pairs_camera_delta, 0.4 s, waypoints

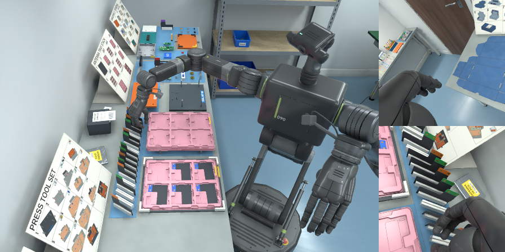R -220 -12 1440, 17 64 75, -68 62 -38, 12, tips 15 34 125, 24 60 125, 6 61 125, -10 40 66, -22 39 60. L 294 191 709, -4 74 67, 53 -56 64, 96, tips 15 12 123, 21 -106 124, 4 -106 125, -13 -107 122, -28 -104 102. Base. Camera 1095, 4 -74 -67

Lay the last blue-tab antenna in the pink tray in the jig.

R: position x=-85 y=-88 z=+90 rotation rx=-7.0 ry=-16.1 rz=-1.1 grip=+1 thumb thumb_x=+0 thumb_y=+0 thumb_z=+0 index index_x=+0 index_y=+1 index_z=+0 middle middle_x=+0 middle_y=+0 middle_z=+0 ring ring_x=+0 ring_y=+0 ring_z=-1 little little_x=+0 little_y=+0 little_z=+0 | L: position x=+0 y=+0 z=+0 | base forward=+0 left=+0 turn_left=+0.0
